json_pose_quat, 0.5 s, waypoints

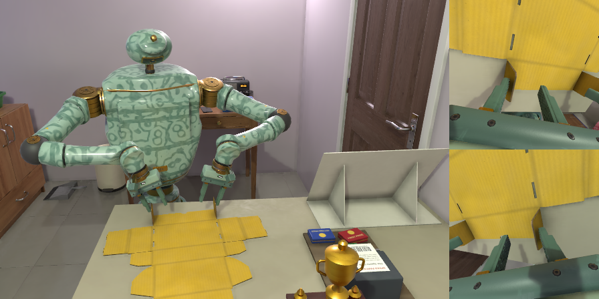R 397 -40 848, 3 34 -94, -11 -94 -34, 50. L 418 146 848, -3 -34 -94, -9 -94 34, 51. Base. Camera 1532 -90 1490, -90 24 -37, 26 96 -2
{"right": {"position": [0.397, -0.040, 0.848], "rotation": [0.171, -0.984, 0.054, -0.005], "gripper": 0.050}, "left": {"position": [0.418, 0.146, 0.848], "rotation": [0.171, 0.984, -0.047, -0.008], "gripper": 0.051}, "base": [0.000, 0.000, 0.000]}

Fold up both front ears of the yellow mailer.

{"right": {"position": [0.398, -0.032, 0.843], "rotation": [0.173, -0.983, 0.054, -0.005]}, "left": {"position": [0.417, 0.139, 0.843], "rotation": [0.172, 0.984, -0.047, -0.008], "gripper": 0.050}}
